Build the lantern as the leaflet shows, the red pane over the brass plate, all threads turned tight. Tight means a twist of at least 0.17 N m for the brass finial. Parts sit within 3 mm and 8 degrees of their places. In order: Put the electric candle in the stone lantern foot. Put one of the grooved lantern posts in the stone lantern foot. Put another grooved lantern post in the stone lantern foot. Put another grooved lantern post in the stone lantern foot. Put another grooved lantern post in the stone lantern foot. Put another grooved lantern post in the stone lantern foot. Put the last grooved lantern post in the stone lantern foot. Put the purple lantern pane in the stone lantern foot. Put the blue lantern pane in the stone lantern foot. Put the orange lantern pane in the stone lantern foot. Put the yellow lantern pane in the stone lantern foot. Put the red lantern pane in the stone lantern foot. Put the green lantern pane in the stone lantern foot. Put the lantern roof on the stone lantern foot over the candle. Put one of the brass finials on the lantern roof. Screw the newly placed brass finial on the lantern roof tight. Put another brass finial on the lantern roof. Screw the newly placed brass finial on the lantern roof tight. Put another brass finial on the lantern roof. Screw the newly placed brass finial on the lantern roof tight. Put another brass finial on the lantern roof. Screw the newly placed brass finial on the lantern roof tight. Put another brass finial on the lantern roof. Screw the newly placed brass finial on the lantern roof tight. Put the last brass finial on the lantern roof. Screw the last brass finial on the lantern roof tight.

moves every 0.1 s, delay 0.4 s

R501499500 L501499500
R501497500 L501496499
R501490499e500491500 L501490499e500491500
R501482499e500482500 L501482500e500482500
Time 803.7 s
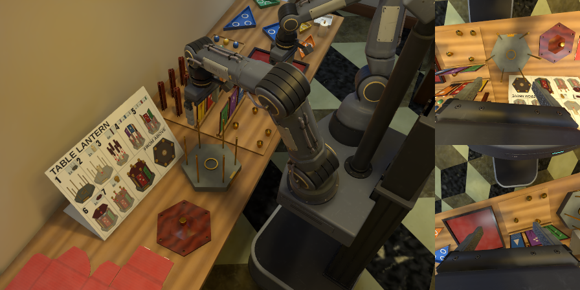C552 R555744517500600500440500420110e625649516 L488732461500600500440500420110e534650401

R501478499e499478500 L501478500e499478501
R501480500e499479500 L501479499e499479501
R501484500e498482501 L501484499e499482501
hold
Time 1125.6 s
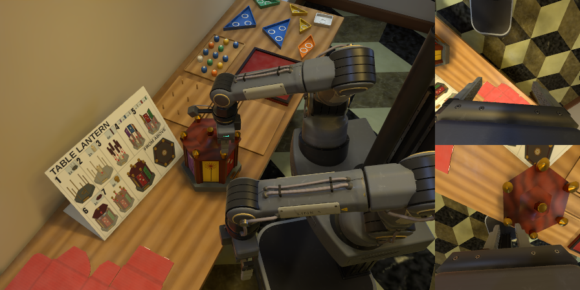C552 R504740433500600500492500600033e575649416 L512721341500600500520500402110e587640337

Re500499501
hold
hold
hold
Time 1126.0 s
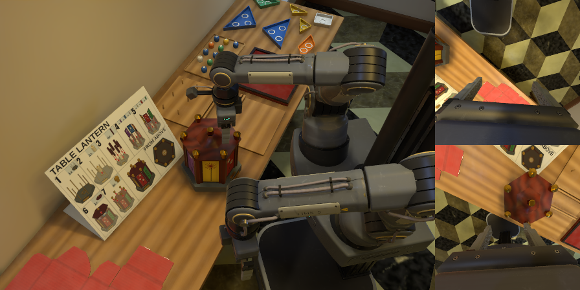C552 R504723433500600500492500600070e579648416 L512721341500600500520500402110e587640337

hold
R501500502
hold
hold
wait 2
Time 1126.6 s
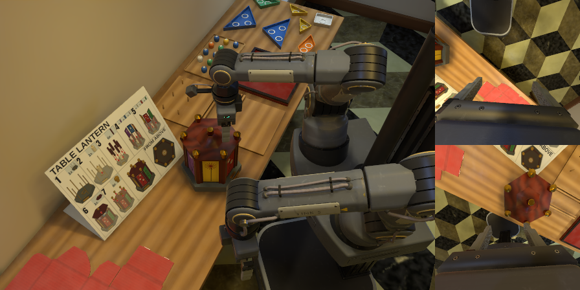C552 R504721433500600500492500600070e579648416 L512722341500600500520500402110e587640337

hold
hold
hold
hold
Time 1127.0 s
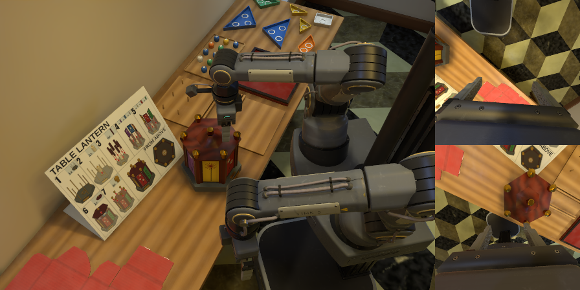C552 R504721433500600500492500600070e579648416 L512722341500600500520500402110e587640337

hold
hold
hold
hold
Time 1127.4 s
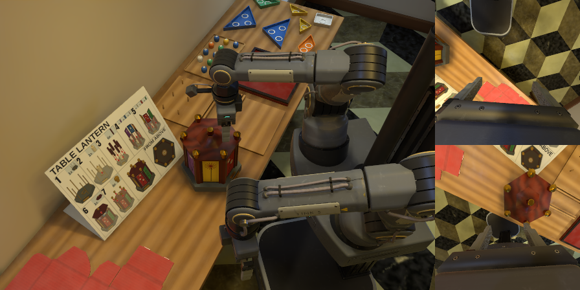C552 R504721433500600500492500600070e579648416 L512722341500600500520500402110e587640337

done
